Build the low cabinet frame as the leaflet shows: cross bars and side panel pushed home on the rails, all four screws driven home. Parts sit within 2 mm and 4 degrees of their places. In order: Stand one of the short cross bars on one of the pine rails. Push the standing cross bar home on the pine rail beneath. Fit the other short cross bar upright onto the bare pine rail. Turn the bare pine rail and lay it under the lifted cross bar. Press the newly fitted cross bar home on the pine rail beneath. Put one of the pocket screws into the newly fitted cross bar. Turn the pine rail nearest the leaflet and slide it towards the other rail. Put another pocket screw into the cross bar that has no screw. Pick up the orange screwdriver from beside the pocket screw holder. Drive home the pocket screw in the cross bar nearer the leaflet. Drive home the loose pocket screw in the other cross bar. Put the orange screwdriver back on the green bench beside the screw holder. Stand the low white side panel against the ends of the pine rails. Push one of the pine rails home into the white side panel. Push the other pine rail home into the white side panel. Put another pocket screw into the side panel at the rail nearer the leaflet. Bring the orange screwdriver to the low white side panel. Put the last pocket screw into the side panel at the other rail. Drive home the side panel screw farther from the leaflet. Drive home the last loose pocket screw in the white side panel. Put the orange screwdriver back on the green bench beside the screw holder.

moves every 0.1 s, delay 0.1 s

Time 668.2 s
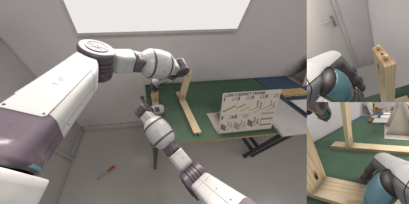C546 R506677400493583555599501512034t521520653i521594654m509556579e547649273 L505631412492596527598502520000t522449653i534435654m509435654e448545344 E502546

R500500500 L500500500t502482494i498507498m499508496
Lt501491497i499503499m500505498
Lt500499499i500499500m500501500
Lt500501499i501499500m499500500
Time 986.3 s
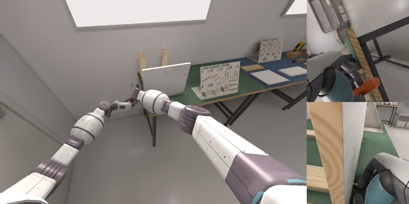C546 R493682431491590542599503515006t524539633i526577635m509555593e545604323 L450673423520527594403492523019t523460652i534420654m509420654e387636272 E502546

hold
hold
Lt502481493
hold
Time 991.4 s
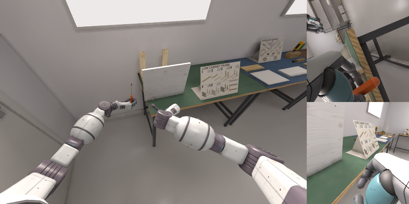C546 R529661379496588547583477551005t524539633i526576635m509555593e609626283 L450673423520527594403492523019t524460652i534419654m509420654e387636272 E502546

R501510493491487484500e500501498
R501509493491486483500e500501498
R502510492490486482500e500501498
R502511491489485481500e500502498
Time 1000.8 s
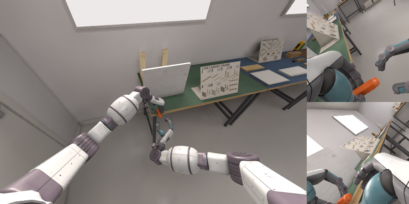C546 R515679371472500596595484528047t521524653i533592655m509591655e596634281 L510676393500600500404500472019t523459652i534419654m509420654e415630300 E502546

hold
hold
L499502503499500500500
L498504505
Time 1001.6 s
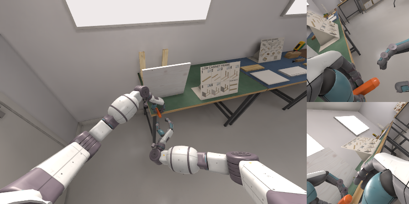C546 R515679371472500596594483528047t521524653i533592655m509591655e596634281 L509677395501600497404500473019t523460652i534419654m509420654e417629302 E502546

hold
hold
hold
R497499512 L500499501
R494499523 L500499502
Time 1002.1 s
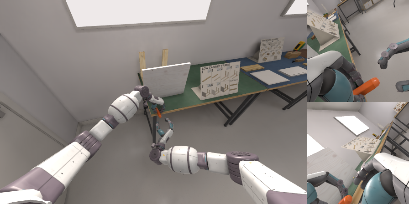C546 R515679371472500596594483528047t521524653i533592655m509591655e596634281 L509678395501600497404500473019t523460652i534419654m509420654e417629302 E502546

R492498529499499500500 L500499503
R493500526498499499500 L499500503
R495498521 L499500503
R497498515 L499499503t501482494i498508498m499510496
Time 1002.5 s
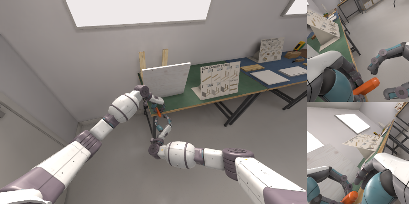C546 R513679381471501596594483529047t521524653i533592655m509591655e592633285 L509678396501600497404500473019t523460652i534419654m509420654e418628302 E502546

R498500509499500500500
R498500506
R499500504
R500500502
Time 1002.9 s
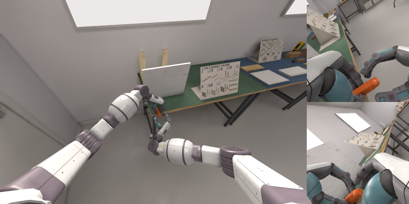C546 R511679386471502596594483529047t521524653i533592655m509591655e590633288 L509677397501600497404500473019t523459652i533419654m509420654e418628303 E502546

hold
hold
Rt500504500i500496500m500496500
Rt500505500i500495500m500495500
Rt500505500i500494500m500495500
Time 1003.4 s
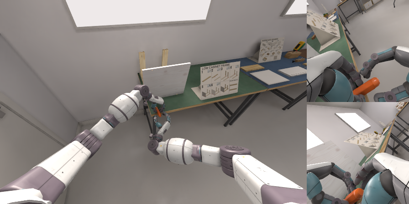C546 R512679386471502596594483529046t521525653i533591655m509591655e590633288 L509677397501600497404500473019t523459652i533419654m509420654e418628303 E502546

Rt500505500i500494500m500495500
Rt500504500i500494500m500495500
Rt500505500i500494500m500495500
Rt500505500i500494500m500495500
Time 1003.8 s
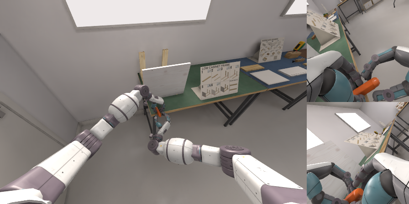C546 R512679386471502596594483529033t521531653i533583655m509584655e590633288 L509677397501600497404500473019t523459652i533419654m509420654e418628303 E502546

Rt500505500i500494500m500495500
Rt500505500i500494500m500495500
Rt500500499i500494500m500495500
Rt500499500i500494500m500495500
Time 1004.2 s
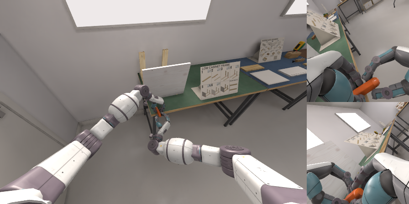C546 R512679386471502596594483529021t522535654i533576655m509578655e590633288 L509677397501600497404500473019t523459652i533419654m509420654e418628303 E502546

Ri500499500m500495500
Ri500500499m500495500
Rm500495500
Rm500495500
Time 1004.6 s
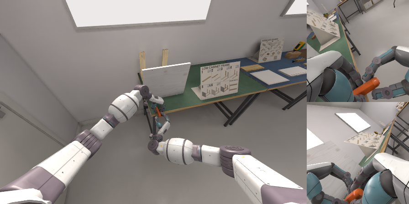C546 R512679386471502596594483529019t521534654i534574655m509572655e590633288 L509677397501600497404500473019t523459652i533419654m509420654e418628303 E502546

Rt500508498i499496499m500498498
Rt501516496i499493498m500495497
Rt502521494i499491497m499493495
Rt502522494i499490497m499491496
Ri498489497
Rm500491496
hold
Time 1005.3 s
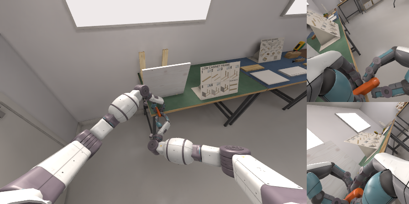C546 R512679386471502596594483529014t521537653i534573655m509570654e590633288 L509677397501600497404500473019t523459652i533419654m509420654e418628303 E502546

Ri498489496
Lt500487496i500505499m500508497
Lt500495499i500502500m500503499
R499500501 L499500500t500501500i500499500m500499500
hold
Lt500501500i500499500m500499500
Rt503524492i497488495m499490495 L500501500i500499500m500499500
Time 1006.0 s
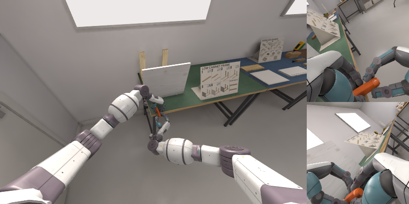C546 R511679386471502596594483529014t521537653i534572655m509570654e590633288 L509677397501600497404500473023t523461652i533418655m509418654e418628303 E502546

Rt503523493i497488496 L500499500t500503500i500497500m500497500
Rt503526491i497487495m499489494 L499489501t499509500i500493500m500493500
Rt503521494i498489496m499491496 L496477503500499499500t499514500i500491500m500491500
Rt503524492i498487495m499490495 L487471507501493495500t499511501i500494500
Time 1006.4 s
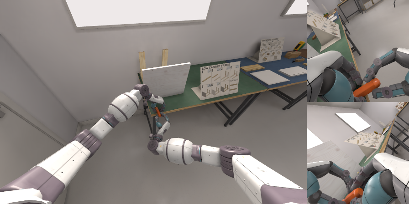C546 R511679386471502596594483529013t522537653i533573655m509569654e590633287 L508674397501600497404500473033t523467652i533413655m509414654e417628303 E502546

Rt502522493m499491496 L477475509501486491500
Rt502525492i498486495m499490495 L469485510500482488500
Rt502524492i498487495 L468493510500480485500
Rt502521494i498488496m499492496 L469499510498480484500i501500500
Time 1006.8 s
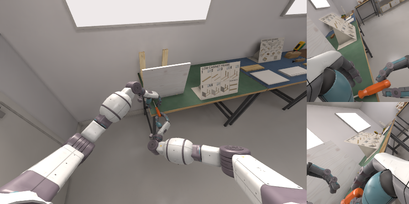C546 R511679386471502596594483529013t522537653i534573654m509569654e590633288 L500665401514599499411512455046t522475653i533409655m509408654e410629299 E502546

Rt502524492i497487495m499491495 L470501510497480483500
Rt502523493i497488496m499491496 L471500510496481483500
Rt502522493 L470502509495481483500
Rt503525492i498486495m500490496 L471502509494482483500
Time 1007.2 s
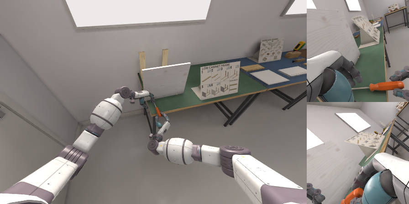C546 R511679386471502596594483529013t522537653i533573655m508569654e590633288 L489665404536593501432528432046t522475653i534409655m509408654e405635287 E502546

Rt502522493i498487495m500492496 L472503510493483483500
R500500501t502525492i498486495m499490495 L474503510492483482500
Rt502528490i497485494m499489494 L475503511492484482500
Rt503530489i497484494m499488494 L477503511491485481500
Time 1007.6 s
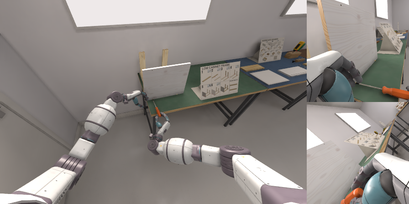C546 R511679386471502596594483529013t522537653i534573654m509569654e590633288 L479665409558582503458533416046t522475653i534409655m509408654e404640279 E502546

L478503512491485481500
Rt502526491i497485494m499490495 L480505512491485481500
Rt503529490i497484494m499489495 L481505513491486481500
L484504514490487481500
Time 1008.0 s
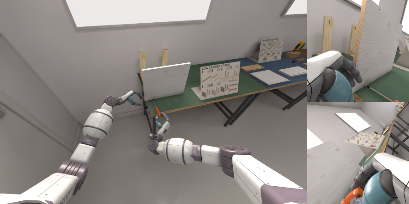C546 R512679386471502596594483529013t522538653i534573654m509569654e590633288 L471666414576564507485529406046t522475653i534409655m509408654e407644274 E502546

Rt502526491i497485494m499490495 L487504515490487481500
Rt503529490i497484494m499489494 L491505516490487480500
L495505518491487480500
L501504520492488479500
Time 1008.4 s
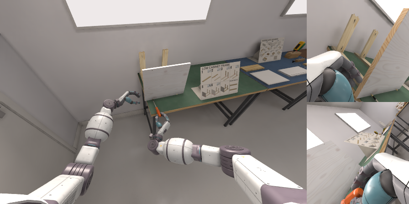C546 R512679386471502596594483529013t522538653i534573654m508569654e590633288 L467666420589543514508516402046t522475653i534409655m509408654e413646274 E502546

Rt502523493i497487495m500492496 L507503521493488480500e523503506
Rt502522493 L513504519494489483500e517501506
Rt502525492i497486495m499491496 L515504516496491488500e515500506
Rt502522493i498487495m499492496 L513502510498495493500
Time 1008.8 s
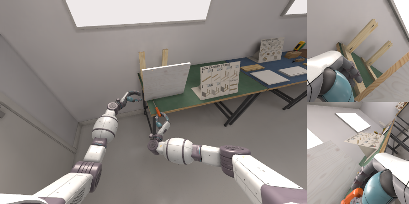C546 R511679386471502596594483529013t522538653i533573654m509569654e590633288 L469667428595520525525502403046t522475653i534409655m509408654e422647276 E502546

Rt502525492i498485495m499491496
Rt502527491i497484494m500489495
Rt502529490i497483494
hold
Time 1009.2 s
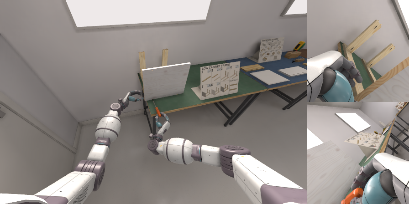C546 R511679386471502596594483529013t522538653i534573655m509569654e590633288 L472667430595517528528500404046t522475653i534409655m509408654e425647277 E502546

hold
hold
hold
L500499500
hold
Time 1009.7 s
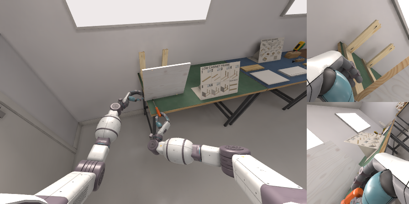C546 R512679386471502596594483529013t522538653i534573655m509569654e590633288 L472667430595517528528500404046t522475653i534409655m509408654e425648277 E502546

hold
hold
L508501503500497501500e496500499
L516503505499495503500t500498500i500502500m500501501e493500498
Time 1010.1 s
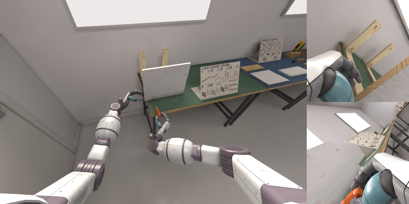C546 R512679386471502596594483529013t522538653i534573655m509569654e590633288 L472667430594517528528500404046t522475653i534409655m509408654e425648277 E502546

L521504505498493504500m499500500e496500498
L520503505498493503500t500493499i499504499m500503499e501501498
Rt502526491i497484494m499490495 L518502505499494503500t499497500i500503500m500503500e504501499
Rt503527491 L515504504499495502500t499496500i500504500m500504500e505501500
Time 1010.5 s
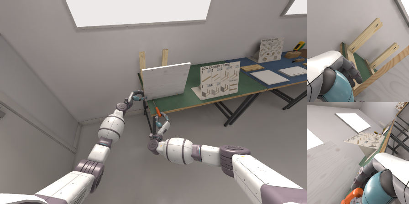C546 R512679386471502596594483529013t522538653i534573655m509569654e590633288 L480668433591522536537499407040t522472653i534412654m509410654e424648277 E502546

Rt502526491 L509502503500496502500t500498500i500503500m500504500
Rt502520494i497487495m499493497 L506499502t500499500i500501500m500501500
Rt502523492i496486494m499491496 Lt501494498i499503499m500503499
Rt503526492i496485494m499490496 Lt500500501i500501500m500501500
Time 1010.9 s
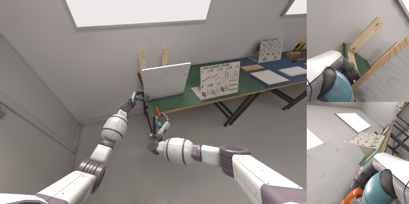C546 R512679386471502596594483529013t522537653i535573655m509570654e590633288 L483669434589524540541500409035t521469653i534415654m509413654e426648277 E502546

Rt502525492m499491496 Lt500499500
Rt502522494i498486495m499493497 Lt500494499i500503500m500503500
Rt502525492i498485494m499491496 Lt500499500i500501500m500502500
Rt503528490i497484493m499490495 Lt500497500i500504500m500504500
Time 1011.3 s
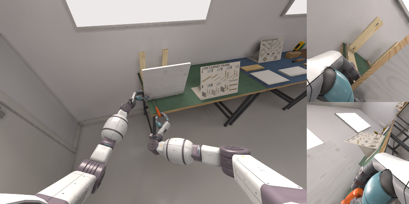C546 R511679386471502596594483529013t522537653i534573654m509569654e590633288 L484669434589524540541500409028t522465652i533417654m509416654e426648277 E502546

Rt503529490i496483494m499489495 Lt500499501i500503501m500504501
Li500504500
Ri497483493 Lt500497500i500505500m500504500
Lt500496500i500506500m500505500
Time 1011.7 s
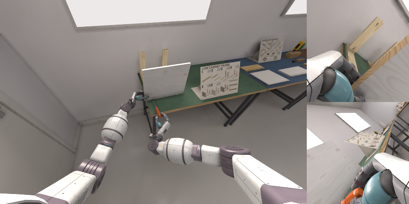C546 R512679386471502596594483529013t522537653i533573655m509569654e590633288 L484669434589524540541500409022t522463653i533421655m509420655e426648277 E502546

Lm500505500
Lt500496500i500505500m500505500
Lt500498499i500503499m500502499
Lt501487496i499508497m499506497
Lt502476491i498512495m499511494
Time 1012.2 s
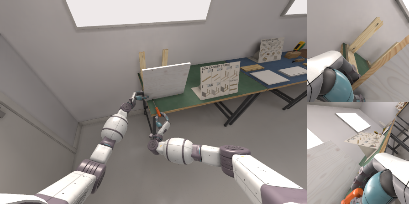C546 R511679386471502596594483529013t522537653i534572654m509569654e590633288 L483669434589524540541500409015t522461653i534426655m509424655e426648277 E502546

Lt503471489i497515494m499513493
Lm499513494
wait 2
R500501500
R501502500501500500500
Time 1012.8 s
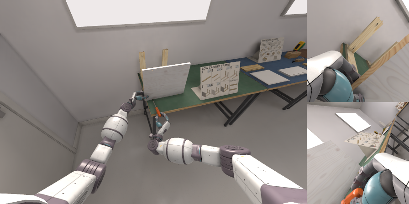C546 R511679386471502596594483529013t522537653i534572654m509569654e590633288 L484669434589524540541500409012t522458652i533426654m508425654e426648277 E502546

Rt502526491i497484494m500491496
R500500500501500500500t502520494i497487495m500494497
hold
hold
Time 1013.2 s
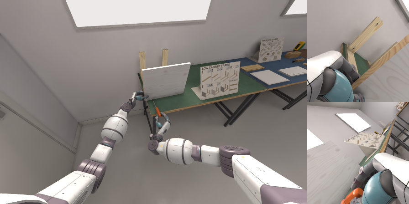C546 R512679386471501596594482529013t522537653i534572654m509569654e590633288 L484669434589524540541500409012t522458652i533426654m508425654e426648277 E502546

R500500500
hold
R500501499501500501500
R500501499502500501500
hold
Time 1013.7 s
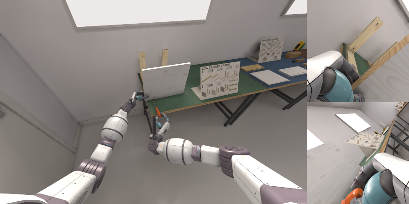C546 R512679386471500596594483529013t522537653i534573654m509569654e589633287 L484669434589524540541500409012t522458652i533426654m508425654e426648277 E502546

hold
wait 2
R500500501
R500500502
R499500503
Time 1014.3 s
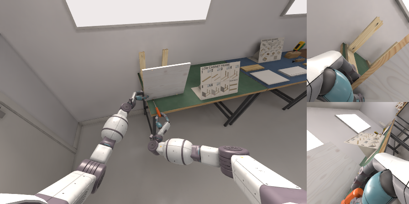C546 R512680386471499596594483529013t522537653i534573654m509569654e589634287 L484669434589524540541500409012t522458652i533426654m508425654e426648277 E502546

R499500503500500501500
R499500502498500507500
R499499502495500515500t502523493i497485494m499493497
R499499502491500526500t502526491i497484493m499491496
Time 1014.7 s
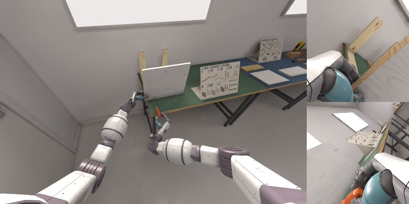C546 R512680387471499596595489529013t521537653i534573654m509569654e589634287 L484669434589524540541500409012t522458652i533426654m508425654e426648277 E502546

R499500503489501534500t503529490i497482493m499490496e511501492
R498499503488501538500
R498499502489501536500
R498499502492500523500
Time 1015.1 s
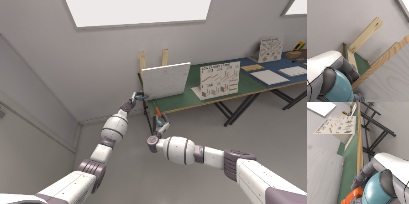C546 R511680387472500596589536527013t521538653i534572654m509569654e593634284 L484669434589524540541500409012t522458652i533426654m508425654e426648277 E502546

hold
R499500503499500502500
hold
hold
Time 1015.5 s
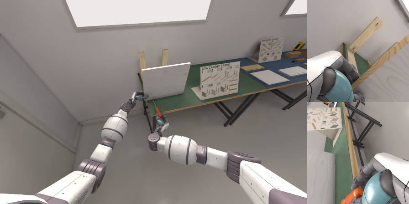C546 R511680387472501596583550524013t521538653i534572654m509569654e595635281 L483669434589524540541500409012t522458652i533426654m508425654e426648277 E502546

R499500503495500515500
R498499504490500531500 L500500499
R498499504487501540500
R498498505486501541500 Lt503474490i498516494
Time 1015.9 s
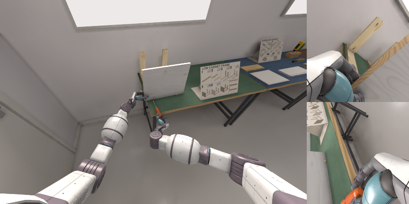C546 R511680387472501596567572519012t521538653i535572654m509569654e598635279 L483669434588524540541500409012t522458652i533426655m508425654e426648277 E502546

R497497505486501541500
R498497504487501541500
R498497503487500541500
R499498504487500541500
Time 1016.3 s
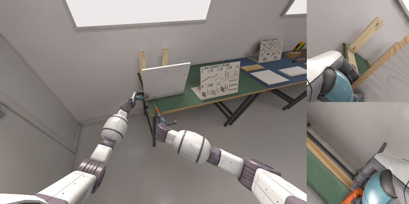C546 R510679387473503596518598502012t520538653i535572654m509569654e606634273 L483669434588524540541500409012t522458652i534426655m508425654e426648277 E502546

R499498504487500541500
R500498504488500542500
R500498504488500542500
R500497504488500541500t506529490
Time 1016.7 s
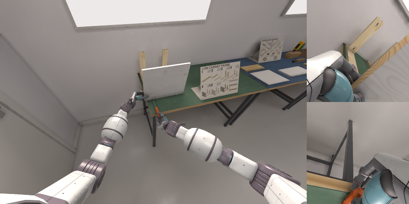C546 R510679387472504596462591485012t520538653i535572654m509569654e615632267 L483669434588524540541500409012t522458652i534426655m508425654e426648277 E502546

R499497504488500541500
R500497505488500541500
R500497505488500542500
R502498506488501542500
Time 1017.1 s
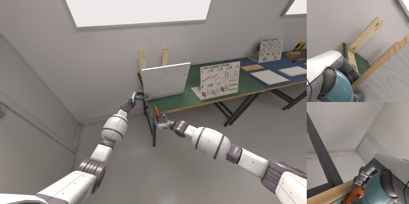C546 R509679387470504595420553473012t520538653i535572654m509569654e623625268 L483669434588524540541500409012t522458652i534426655m508425654e426648277 E502546

R503498506488501541500
R502497506488500541500
R501497505488500541500
R500498505489500539500e481509511
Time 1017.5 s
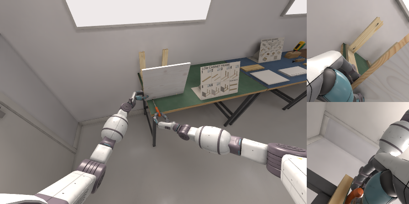C546 R510678387470505595405496470012t521538653i535572654m509569654e626613281 L483669434588524540541500409012t522457652i534426655m508425654e426648277 E502546

R500499504494500526500e484510507
Ri496482492 L501500498
L501500498500500500500
hold
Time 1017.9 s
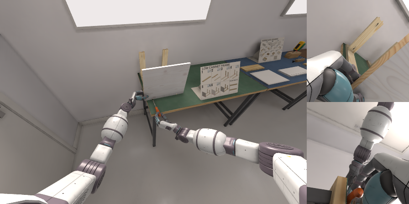C546 R510678387468503595410466471012t521538653i535572654m509569654e621616283 L483669434588524540541500409012t522457652i534426655m508424654e426648277 E502546

hold
hold
R499498504495501516500
R500498505490502531500
R500499505488502539500e471526498
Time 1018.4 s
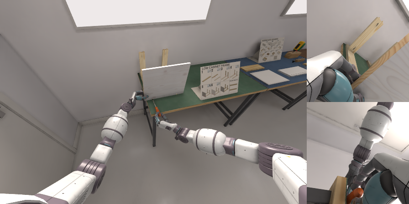C546 R510678387469503595413460472012t520538653i535572654m509569654e620617283 L483669434588524540541500409012t522457652i534426655m508424654e426648277 E502546

R500498505488502539500e469526497
R499499504488502540500t507529490i495482492e467527495
R500500504488503540500e465528492
R500500504489503540500e465528491
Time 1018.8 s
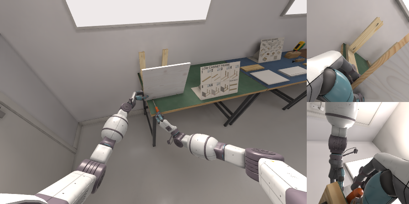C546 R510678387468504595446417485012t520538653i535572654m509569654e610627281 L483669434588524540541500409012t522457652i534426655m508424654e426648277 E502546

R500499504489503540500e466526490
R499501503488503540500e467525489
R499500504488503540500
R499501503488503540500
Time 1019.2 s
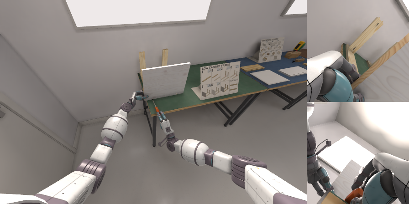C546 R511678387468503595496400502012t521537653i533572654m508569654e598637276 L483669434588524540541500409012t522457652i534426655m508424654e426648277 E502546

R499500503488503540500e473518486
R499500503488503539500
R499500503488503539500
R498501503487503540500e482513485
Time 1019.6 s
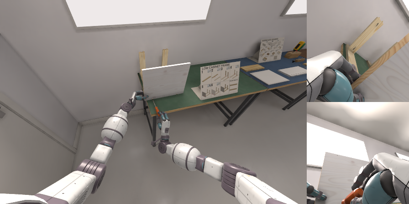C546 R511678388468502595548414518012t521537653i533572654m508569654e589644270 L483669434588524540541500409012t522457652i534426655m508424654e426648277 E502546

R498500503487503540500
R498500503487503540500
R498500502487503539500e489510485
R499499502488502539500
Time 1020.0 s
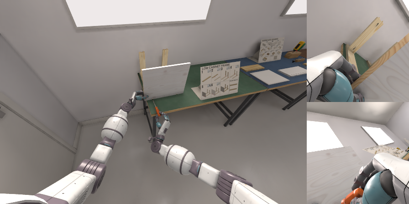C546 R511679388470502595585456528012t521537653i533572654m508569654e583649263 L483669434588524540541500409012t522457652i534426655m508424654e426648277 E502546

R499499503488502539500
R498500502487502540500e494507485
R497499502487502540500
R498499502487502540500e499504487 Lt503475491i497517494m500515494
